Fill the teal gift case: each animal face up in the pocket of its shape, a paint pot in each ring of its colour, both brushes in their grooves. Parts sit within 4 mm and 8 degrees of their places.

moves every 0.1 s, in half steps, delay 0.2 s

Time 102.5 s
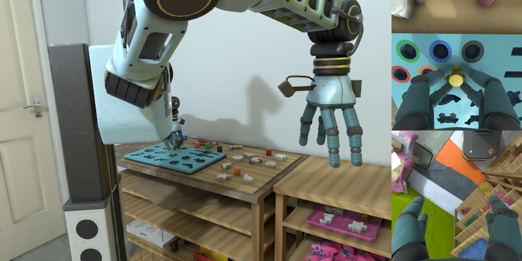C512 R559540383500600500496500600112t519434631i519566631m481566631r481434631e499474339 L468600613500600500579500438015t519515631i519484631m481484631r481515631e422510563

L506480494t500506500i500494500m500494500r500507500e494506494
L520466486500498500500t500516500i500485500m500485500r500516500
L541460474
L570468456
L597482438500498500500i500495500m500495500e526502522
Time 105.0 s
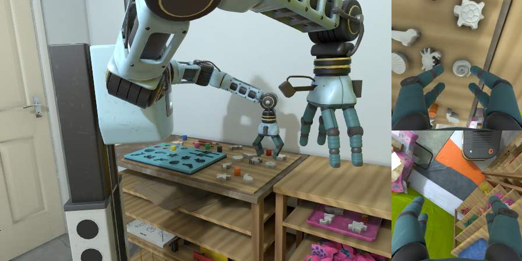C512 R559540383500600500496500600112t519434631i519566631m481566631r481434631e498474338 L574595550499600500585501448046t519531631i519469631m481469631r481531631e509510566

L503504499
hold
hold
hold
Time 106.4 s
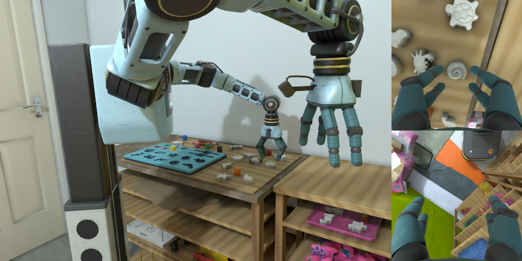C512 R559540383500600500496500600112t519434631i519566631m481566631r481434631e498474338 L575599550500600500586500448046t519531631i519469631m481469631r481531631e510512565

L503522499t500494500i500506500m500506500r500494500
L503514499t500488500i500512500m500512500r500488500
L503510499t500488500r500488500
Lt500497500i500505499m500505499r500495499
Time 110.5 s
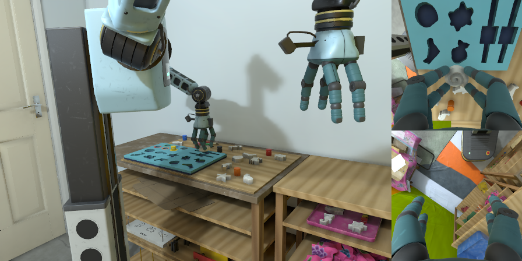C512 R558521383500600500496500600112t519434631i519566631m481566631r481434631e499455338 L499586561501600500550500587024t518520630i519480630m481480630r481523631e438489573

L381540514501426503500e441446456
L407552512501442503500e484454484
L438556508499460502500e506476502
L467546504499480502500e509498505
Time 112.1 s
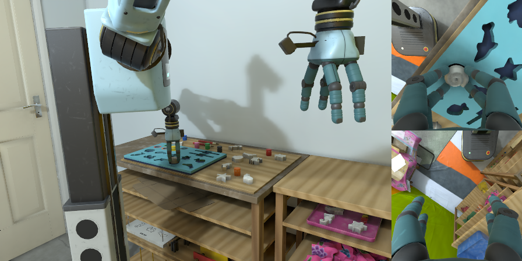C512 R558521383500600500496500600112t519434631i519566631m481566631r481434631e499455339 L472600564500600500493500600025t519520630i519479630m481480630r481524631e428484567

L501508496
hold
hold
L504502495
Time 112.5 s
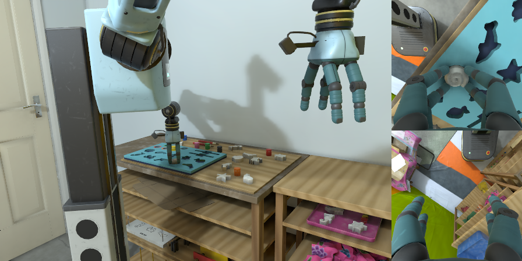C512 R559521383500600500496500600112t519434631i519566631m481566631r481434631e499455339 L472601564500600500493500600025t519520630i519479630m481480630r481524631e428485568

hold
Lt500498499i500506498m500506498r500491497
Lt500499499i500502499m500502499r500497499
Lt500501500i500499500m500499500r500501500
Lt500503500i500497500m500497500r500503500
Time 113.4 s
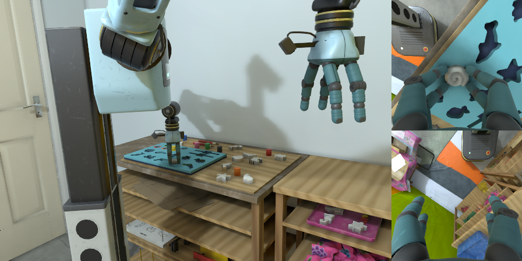C512 R559521383500600500496500600112t519434631i519566631m481566631r481434631e499455339 L472601564500600500493500600035t519525630i519474630m481474631r481528631e428485568

Lm500498500
Lr500499500
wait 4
L502502494
L503502492
hold
hold
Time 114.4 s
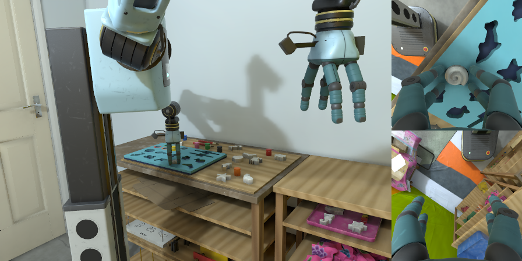C512 R559521383500600500496500600112t519434631i519566631m481566631r481434631e499455339 L472601564500600500493500600044t519530631i519470631m481470631r481530631e428485568

hold
L501492496
L503480497500502500500t500495500i500505500m500504501r500495500
L511464493500510500500
L521456488500522500500t500495500i500505500m500504500r500495500
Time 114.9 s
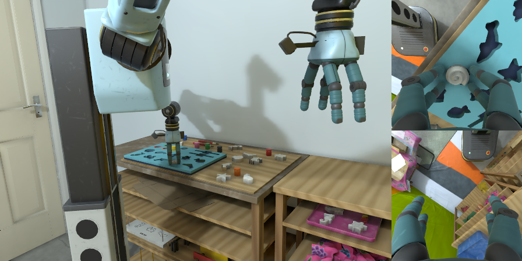C512 R559521383500600500496500600112t519434631i519566631m481566631r481434631e499455339 L472600564500600500493500600044t519530631i519470631m481470631r481530631e428484567

L539466484502542501500t500499500r500498500
L558484480500560500500t500495499i500508498m500508498r500492498
L571498478499574502500t500498499i500504499m500504499r500496499
L576502475499580502500t500493499i500510498m500509498r500491498
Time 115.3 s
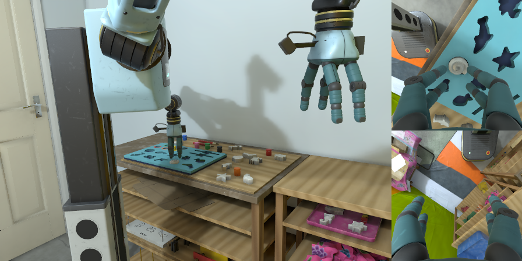C512 R558521383500600500496500600112t519434631i519566631m481566631r481434631e499455339 L478592562500600500516500599032t519525631i519476631m481475631r481525631e431480569

L577502473500582500500t500501501i500497501m500498501r500502501e556512528
L577502473501582498500e552516522
L577502473500582500500e554514521
L577502473500582500500e556518517
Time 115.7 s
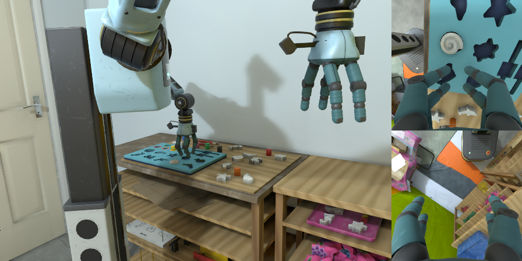C512 R559521383500600500496500600112t519434631i519566631m481566631r481434631e499455339 L492592558500600500563500577027t519522631i519479631m481478630r481522630e444483576

L577502473500584500500
L578502476501584498500
L576502475501584498500
L576502475500582500500
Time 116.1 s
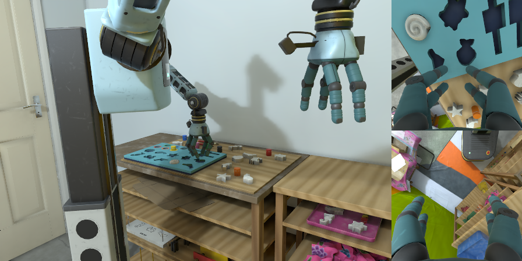C512 R559521383500600500496500600112t519434631i519566631m481566631r481434631e499455339 L504592555500600500591500540031t519524631i519476631m481476631r481524631e457488579

L576504475500582500500
L574508475500580500500
L567514477501574498500
L557520482501562498500
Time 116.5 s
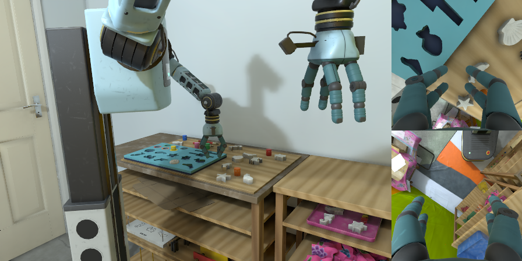C512 R559521383500600500496500600112t519434631i519566631m481566631r481434631e498455338 L519593550499600500598500482031t519524631i519476631m481476631r481524631e470492580

L539518486500542500500
L524514491500524500500
hold
hold
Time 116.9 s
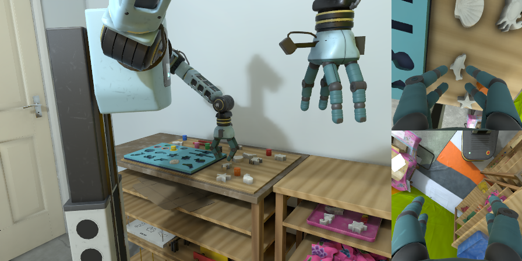C512 R559521383500600500496500600112t519434631i519566631m481566631r481434631e498455338 L527595548499600500589500454031t519524631i519476631m481476631r481524631e478496579

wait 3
L503502499
hold
hold
L502512501
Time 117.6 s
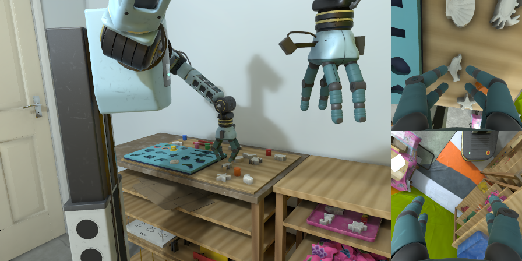C512 R559521383500600500496500600112t519434631i519566631m481566631r481434631e498455338 L528596548500600500588500452031t519524631i519476631m481476631r481524631e478496579

L502524501
L500534500
L501536498
L501530498
L503522499t500493500i500506500m500506500r500494500
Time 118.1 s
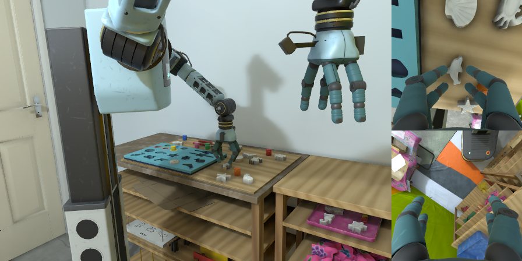C512 R559521383500600500496500600112t519434631i519566631m481566631r481434631e498455338 L527601548500600500588500452031t519524631i519476631m481476631r481524631e480498578

L501514498t500497500i500503500m500502500r500498500
Lt500494498i500508498m500508498r500492498
L503506499t500494500i500505500m500505500r500495500
L503504497t500495500i500505500
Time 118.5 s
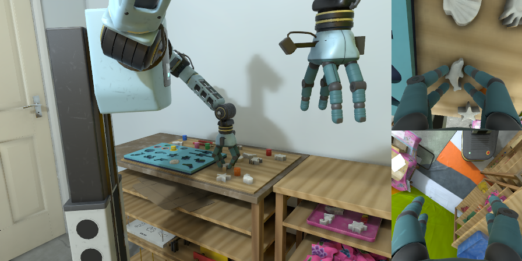C512 R559521383500600500496500600112t519434631i519566631m481566631r481434631e498455338 L527603548500600500588500452023t519519631i519480631m481479631r481520631e481499578

Lt500502501i500499501m500503501r500497501
Lt500503500m500504501r500496501
Lt500498499i500502499m500501500r500499500
L503500499t500493498i500508497m500505498r500495498
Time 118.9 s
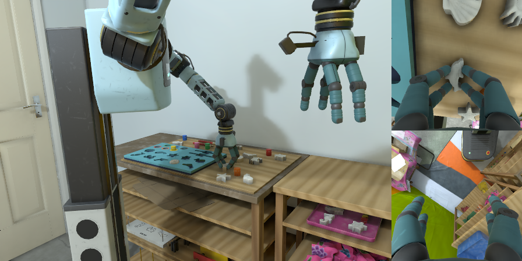C512 R559521383500600500496500600112t519434631i519566631m481566631r481434631e498455338 L527604548500600500588500452020t519518631i519481631m481484631r481516631e481499578

L503490499t500490497i500513496m500509496r500491496
L501476498i500513495m500510495r500489495
L491454501500504500500m500510496
L477440507500512500500t500492497i500513495
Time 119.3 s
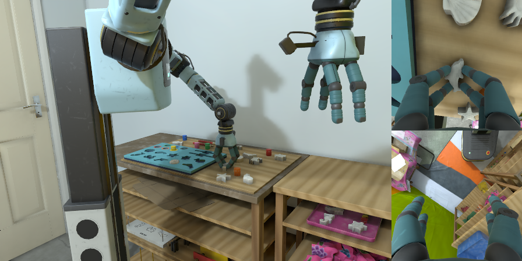C512 R559521383500600500496500600112t519434631i519566631m481566631r481434631e498455338 L528602548500600500588500452016t519515631i519483631m481486630r481514630e480498578

L447448520500524500500t500491497m500510496r500490496
L418470531500536500500t500490496i500515494m500512495r500489495
Re497492503 L391490541499548502500t500489496i500517494m500513495r500487495e378452498
L379498545499554502500
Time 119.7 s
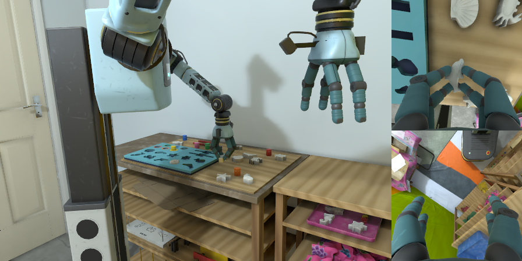C512 R559521383500600500496500600112t519434631i519566631m481566631r481434631e498455338 L519592552501600500581499441015t519515631i519484631m481486630r481513630e467491580

L374502546499556502500r500488495
L372502547501556503500
L372502547502558501500e407430462
L372502547500558500500e425428460
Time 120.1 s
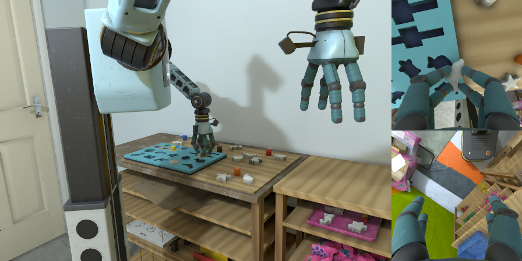C512 R558521383500600500496500600112t519434631i519566631m481566631r481434631e499455338 L498592559501600500559499420015t518515630i519484631m481486630r481513630e448482577

L374502548499558502500e447426463
L374504548501556503500e474432470
L384508543501552503500e498444482
L399514535499546502500e516462495
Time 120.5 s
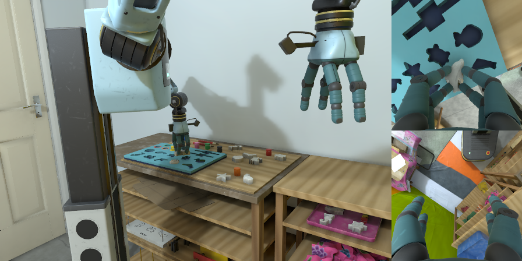C512 R558521383500600500496500600112t519434631i519566631m481566631r481434631e499455339 L471592570501600500522499402015t518515630i519484631m481486630r481513630e437470570

L429524522499534502500e523490506
L459532509499520502500
L485530501
L497522497
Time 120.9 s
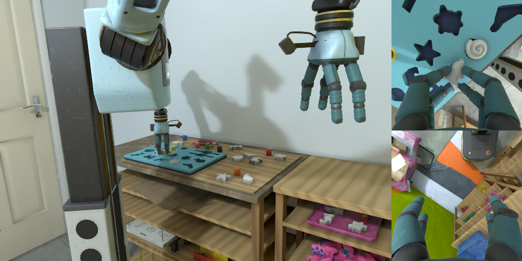C512 R558521383500600500496500600112t519434631i519566631m481566631r481434631e499456339 L457594575500600499500499400015t518515630i519484631m481486630r481513630e438466570

hold
hold
L503504491
hold
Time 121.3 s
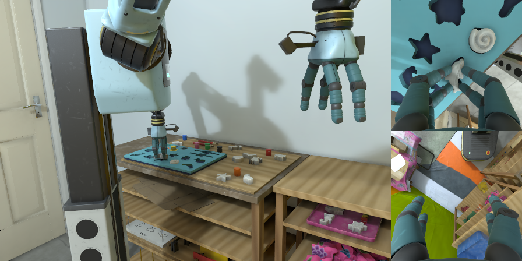C512 R559521383500600500496500600112t519434631i519566631m481566631r481434631e499456339 L455598576500600499498499400015t518515630i519484631m481486630r481513630e439469571

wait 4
Li500517493r500489496
L501502490
hold
hold
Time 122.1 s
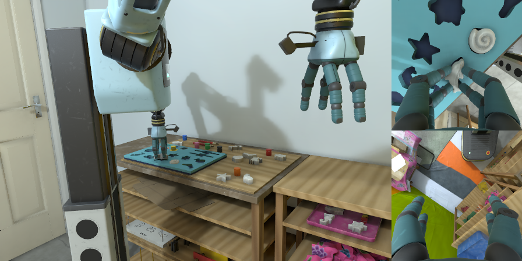C512 R559521383500600500496500600112t519434631i519566631m481566631r481434631e499456339 L455598576500600499498499400015t518515630i519484631m481486630r481513630e439469571

hold
L502506494500498500500
L504508493500496500500
L504514493
L503518492t500492497i500513495m500509497r500492497
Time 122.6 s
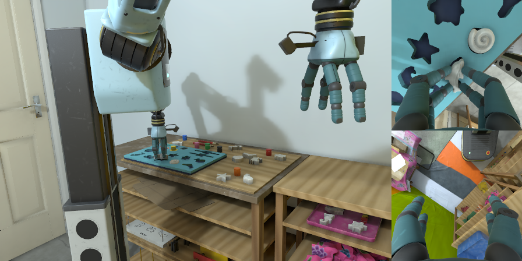C512 R559521383500600500496500600112t519434631i519566631m481566631r481434631e499456339 L455598576500600499499499400015t518515630i519484631m481487630r481513630e439469571

L502518494t500497499i500505498m500503499r500497499
L502516494t500501500i500499500m500499500r500501500
Lt500503500i500497500m500497500r500503500
Lt500505500i500495500m500495500r500505500
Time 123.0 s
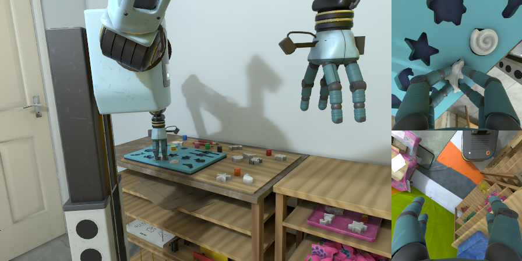C512 R559521383500600500496500600112t519434631i519566631m481566631r481434631e499456339 L456600576500600499500499400016t518515631i519483631m481486630r481513630e439472571

Lt500507500i500493500m500492500r500509500
Lt500505500i500493500m500494500
Li500494500
hold
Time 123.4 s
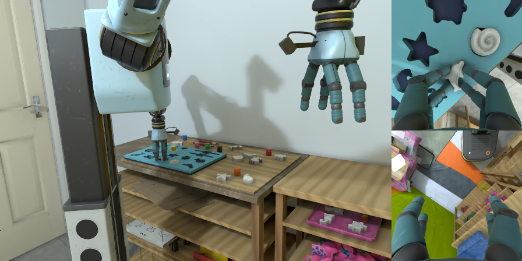C512 R559521383500600500496500600112t519434631i519566631m481566631r481434631e499456339 L456601576500600499500499400027t518522631i519478631m481480631r481520630e439472571

L503494492i500497500
L503482491t500507500i500491500m500492500r500507500
L515464482502502501500i500494500
L529456472502504501500i500497500
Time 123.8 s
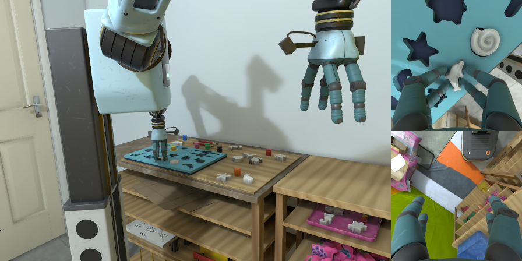C512 R559521383500600500496500600112t519434631i519566631m481566631r481434631e499456339 L456599576500600499500499400035t518524631i519473631m481477631r481524631e439470571

L556464454500510500500
L579482436500514500500
L598496424500518500500
L604502417500520500500
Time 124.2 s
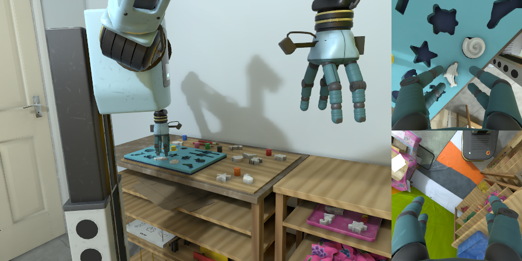C512 R558521383500600500496500600112t519434631i519566631m481566631r481434631e499456339 L464592569500600500495500400044t518530631i519469631m481470631r481530631e437467569

L606504414500522500500
L603504409500520500500
L601502408500520500500
L602502406498520499500
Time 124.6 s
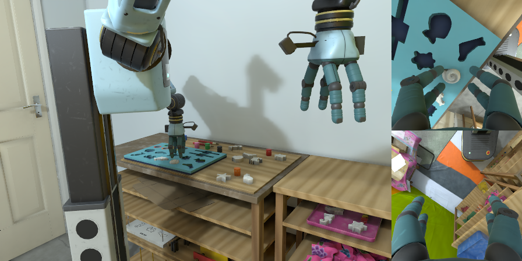C512 R559521383500600500496500600112t519434631i519566631m481566631r481434631e499456339 L483593554500600500482500402044t518530631i519470631m481470631r481530631e445478575

L600502405498520499500
L598502405500520500500
L596504404501522498500
L594508403501522498500
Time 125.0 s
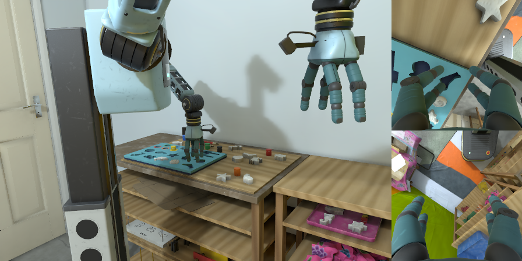C512 R559521383500600500496500600112t519434631i519566631m481566631r481434631e499456339 L500592540500600500471500404044t518530631i519470631m481470631r481530631e464491580

L584514410498518499500e599540481
L568520424498514499500
L547518449500510500500
L527514471
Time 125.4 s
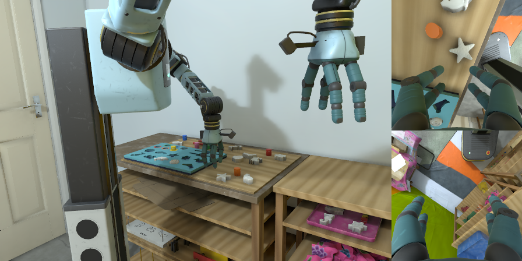C512 R559521383500600500496500600112t519434631i519566631m481566631r481434631e498455338 L517594522500600500458500409044t518530631i519470631m481470631r481530631e486501576

hold
L504504495499502497500
hold
hold
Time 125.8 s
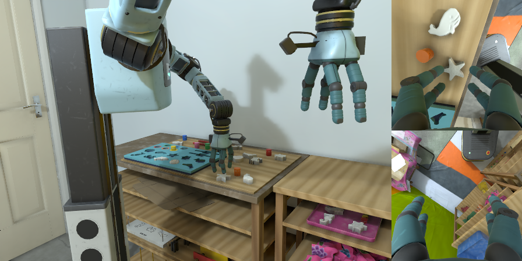C512 R559521383500600500496500600112t519434631i519566631m481566631r481434631e498455338 L521596519500600501456500410044t518530631i519470631m481470631r481530631e491503574

hold
hold
hold
L502504501
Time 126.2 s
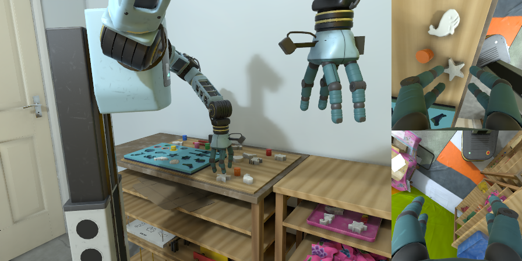C512 R559521383500600500496500600112t519434631i519566631m481566631r481434631e498455338 L521596518501600500456500410044t518530631i519470631m481470631r481530631e491503574

hold
hold
hold
L503514497
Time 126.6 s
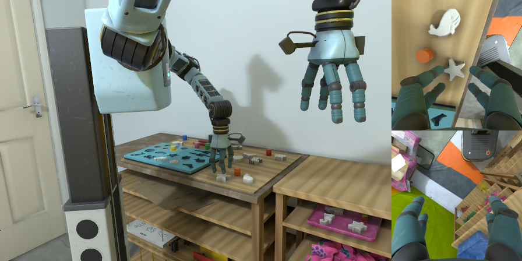C512 R559521383500600500496500600112t519434631i519566631m481566631r481434631e498455338 L521596519501600500456500410044t518530631i519470631m481470631r481530631e491503574

L503524497
L503534499
L503536499
L501532498
L501522498500498500500t500495500i500506500m500505500r500495500
